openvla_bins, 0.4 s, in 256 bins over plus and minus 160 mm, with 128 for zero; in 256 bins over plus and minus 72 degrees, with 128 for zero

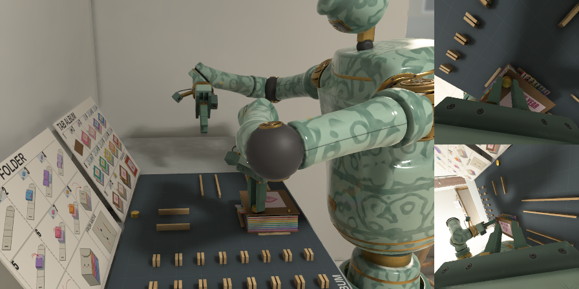R -39 -55 1289, 5 82 -57, -5 58 82, 22. L 94 141 1019, 1 96 27, -50 -23 83, 20. Base. Camera 1266, 0 -96 -26

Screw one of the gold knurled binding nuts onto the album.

128 128 128 128 128 128 51 128 131 128 128 128 128 28 128 128 128
